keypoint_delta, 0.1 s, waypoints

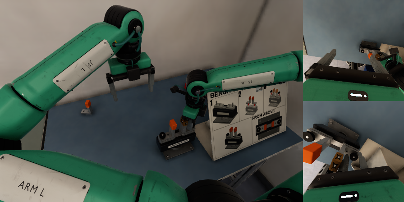R 159 524 399, 6 100 -4, 52 0 85, 30. L -64 331 384, 1 100 0, 93 -1 36, 110. Base. Camera 648, -1 70 72, 100 2 0

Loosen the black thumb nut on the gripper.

R501501498515499527483499476 L500500500 B500500500
